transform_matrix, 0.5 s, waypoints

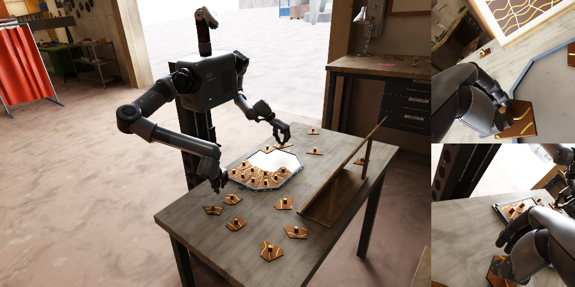R 351 -282 71, -3 8 -100, -46 88 9, 20, tips 17 28 123, 25 65 125, 6 65 124, -13 40 66. L 345 215 78, 8 1 -100, -95 -31 -8, 4, tips 16 -34 123, 24 -55 125, 6 -54 124, -14 -42 57. Base. Camera 1073 -907 802, -66 58 -47, 70 71 -10
right matrix: -0.888 -0.458 -0.033 0.351 -0.459 0.885 0.080 -0.282 -0.008 0.086 -0.996 0.071; gripper: 0.020; thumb: 0.017 0.028 0.123; index: 0.025 0.065 0.125; middle: 0.006 0.065 0.124; ring: -0.013 0.040 0.066
left matrix: 0.306 -0.949 0.081 0.345 -0.952 -0.306 0.007 0.215 0.018 -0.079 -0.997 0.078; gripper: 0.004; thumb: 0.016 -0.034 0.123; index: 0.024 -0.055 0.125; middle: 0.006 -0.054 0.124; ring: -0.014 -0.042 0.057
base: 0.000 0.000 0.000

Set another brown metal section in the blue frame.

right matrix: -0.871 -0.490 -0.040 0.374 -0.492 0.868 0.071 -0.347 0.000 0.082 -0.997 0.057; index: 0.025 0.066 0.125; ring: -0.013 0.041 0.066
left matrix: 0.209 -0.975 0.077 0.332 -0.978 -0.210 -0.004 0.191 0.020 -0.074 -0.997 0.048; gripper: 0.000; thumb: 0.019 -0.052 0.117; index: 0.023 -0.044 0.121; middle: 0.006 -0.048 0.121; ring: -0.013 -0.042 0.057
